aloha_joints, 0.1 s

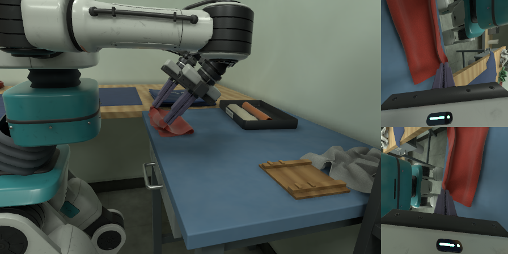R joints 89 18 -97 85 -50 85 -20, 334 8 869, -59 24 -77, 79 -5 -62, 2. L joints 96 44 -106 93 -57 103 -44, 336 230 866, -62 -2 -79, -79 5 62, 2. Torso joints 290. Base. Camera 163 -715 1087, 30 90 -31, 95 -31 3
[1.671, 0.762, -1.852, 1.628, -1.001, 1.792, -0.765, 0.02, 1.555, 0.320, -1.695, 1.483, -0.881, 1.483, -0.356, 0.02, 0.290, 0.000, 0.000, 0.000]

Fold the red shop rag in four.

[1.653, 0.757, -1.856, 1.621, -1.014, 1.779, -0.772, 0.03, 1.540, 0.317, -1.703, 1.477, -0.892, 1.474, -0.365, 0.00, 0.290, 0.000, 0.000, 0.000]
